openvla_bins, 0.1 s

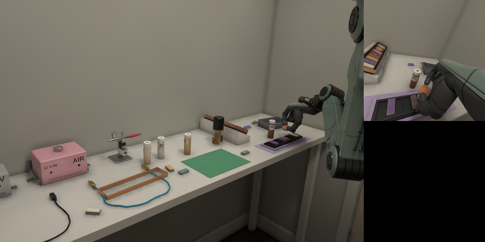R 467 32 1362, -36 84 41, -6 -46 88, 15, tips 22 32 129, 23 79 131, 8 54 76, -13 51 68. Base. Camera 1280, 3 -95 -31

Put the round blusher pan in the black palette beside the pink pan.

133 135 135 126 120 131 0 128 128 128 128 128 128 128 128 128 128 128 128 128 128 128
